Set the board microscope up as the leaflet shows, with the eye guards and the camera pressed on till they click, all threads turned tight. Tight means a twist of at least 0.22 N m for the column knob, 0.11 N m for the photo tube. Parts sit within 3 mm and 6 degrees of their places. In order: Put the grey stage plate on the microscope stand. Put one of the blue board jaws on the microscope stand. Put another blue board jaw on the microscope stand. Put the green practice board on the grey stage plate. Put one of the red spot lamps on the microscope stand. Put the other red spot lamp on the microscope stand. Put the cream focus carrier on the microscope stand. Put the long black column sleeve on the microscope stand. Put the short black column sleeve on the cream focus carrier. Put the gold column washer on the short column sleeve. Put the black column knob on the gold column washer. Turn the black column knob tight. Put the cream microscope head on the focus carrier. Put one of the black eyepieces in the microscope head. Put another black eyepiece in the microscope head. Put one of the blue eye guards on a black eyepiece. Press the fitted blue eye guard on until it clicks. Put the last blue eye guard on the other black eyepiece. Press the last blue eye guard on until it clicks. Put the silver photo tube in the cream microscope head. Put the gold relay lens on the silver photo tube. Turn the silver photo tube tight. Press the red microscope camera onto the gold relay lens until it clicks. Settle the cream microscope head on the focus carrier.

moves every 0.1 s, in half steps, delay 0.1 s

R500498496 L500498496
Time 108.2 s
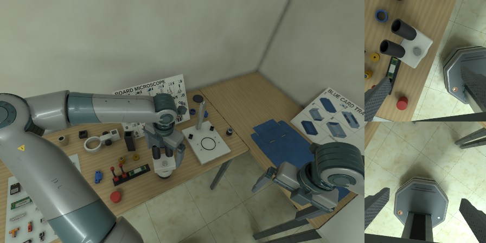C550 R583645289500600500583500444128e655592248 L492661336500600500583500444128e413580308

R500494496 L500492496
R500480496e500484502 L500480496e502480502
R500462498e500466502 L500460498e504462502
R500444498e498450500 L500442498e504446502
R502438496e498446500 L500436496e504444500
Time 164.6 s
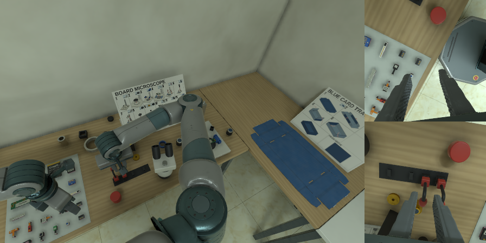C550 R442698339492599515412500453028e517633376 L412681292500600500589500455050e338609251

hold
hold
R502498498
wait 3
R502514500502502500500
R502534502
R502564502
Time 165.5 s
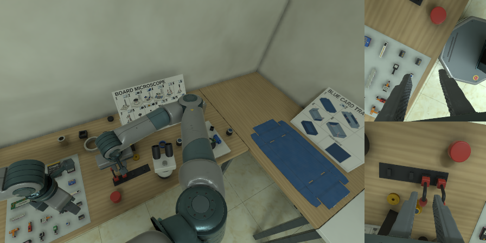C550 R442698339492598515412500453028e517633376 L412681292500600500589500455050e338609251

R502582500e512540492
R502590498
R502584498500500502500
R500566496
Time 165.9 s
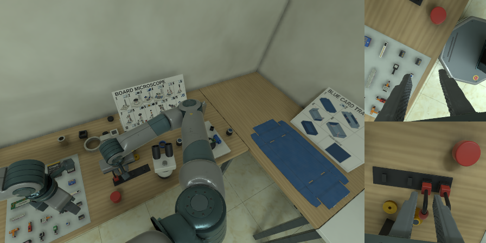C550 R443711340493598516411501454028e519640374 L412681292500600500589500455050e338609251

R500546498
R500524498
hold
hold
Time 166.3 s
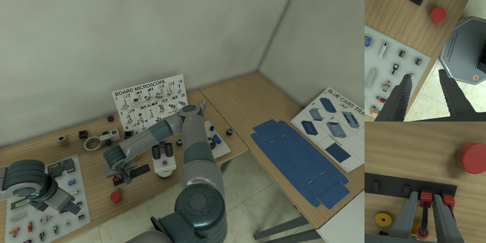C550 R443720340492598516411500454028e520645373 L412681292500600500589500455050e338609251

hold
R500498498500500500472
hold
hold
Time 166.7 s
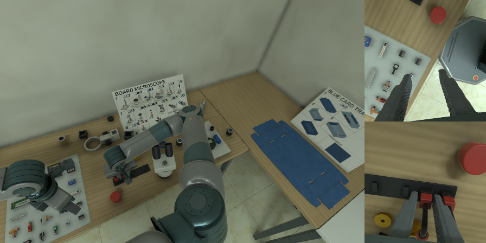C550 R443721339492598516411500454027e520646373 L412681292500600500589500455050e338609251

hold
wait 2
R500478498
R500456498
R500420498
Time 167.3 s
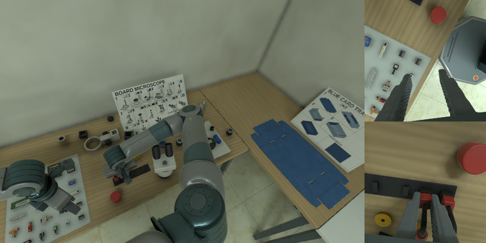C550 R443719339492598516411500454019e520645373 L412681292500600500589500455050e338609251

R502392498e490440516
R506368502500494500500e495420518
R512356506500486498500e505408520 L502498500500500500478
R524364513500478498500e528414515 L506494510502496500500
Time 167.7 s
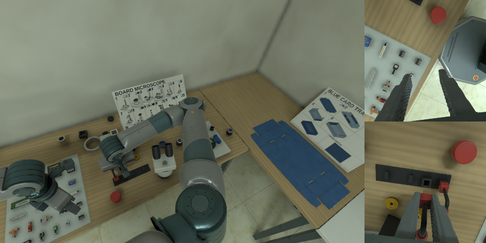C550 R443698340491598515413500451019e520632376 L412681292500600500589500455048e338609251

R541382523500470498500e560422510 L517492528502490500500
R561410538500464500500e598436499 L532498555506470498500
R580430552500458500500e630446488 L548512583510448498500
R598442565500452500500 L559526606514428498500
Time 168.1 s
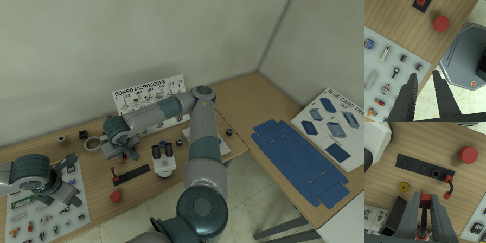C550 R450682345489598514422500437019e528622377 L415680298501600502593500464028e340608255

R610444575500446500500 L566536620516418498500
R618446578500444500500 L566542626518412499500
R622446578500442500500 L564548622518412501500e589534585
R622450578502440498500 L555548608516422504500
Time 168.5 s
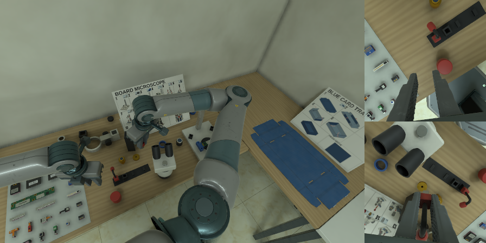C550 R469673358485598509445500416019e558615371 L426687319499600510599500511028e351613268

R622452580502440498500 L545548589514436504500
R624456580502440498500 L530544561510460502500
R626460580500442500500 L515540534506480502500
R627464582500440500500 L504526512
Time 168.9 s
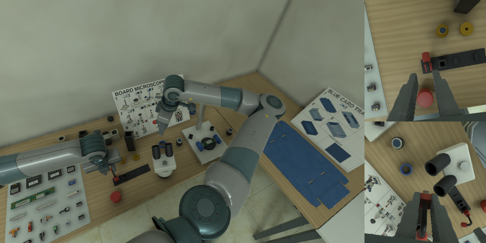C550 R490665372483598504477500403019e582612357 L433695333492599515589500545028e365619280

R629468582502440500500
R629472582502440498500 L500502498
R631476584502440498500
R631480584502440498500
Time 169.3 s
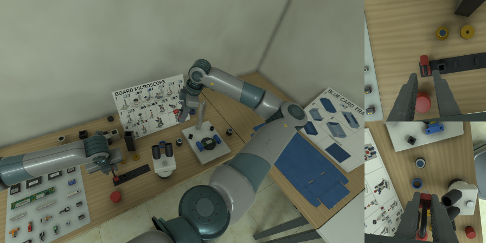C550 R512660386482598498512500401019e595610346 L433697334492598515589500546028e366621281

R631484584502440498500
R631490584502442498500
R631492582502442498500
R622496578502444498500
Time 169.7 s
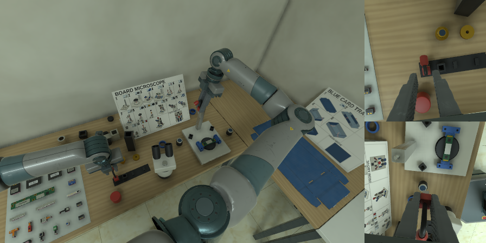C550 R535658401484598492545500410019e599609342 L434697335492598515589500546028e366621281

R612500571502448498500
R590510557502458496500
R569522544502464496500
R549550533502464496500
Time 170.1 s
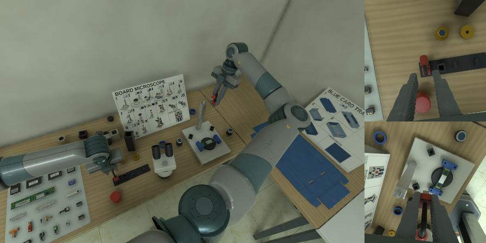C550 R553659413486598488568500427019e597609344 L434697335492598515589500546028e366621281

R539582523502460498500
R531616517502452498500
R524638511502448500500
R516650506502450500500
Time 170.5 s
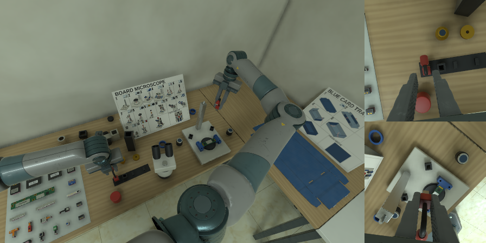C550 R560674418490598485584500446019e595611346 L433697334492598515589500546028e366621280

R510650502502458500500
R506636500502472500500e477522523
R504614498502482500500e477520523
R502584498e479518521
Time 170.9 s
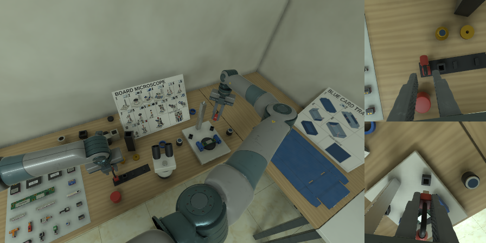C550 R562699419494598483594500466019e592614349 L433697335492598515589500546028e366621280

R500558498e482516517
R500530498e488510512
hold
hold
